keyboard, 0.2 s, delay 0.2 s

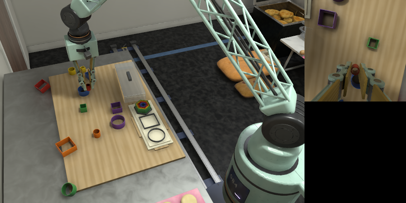R -284 821 991, -2 100 2, -93 -1 -36, 19. Base. Camera 925, 1 68 73, 100 -1 0

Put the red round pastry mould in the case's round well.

> d37 s29 x10
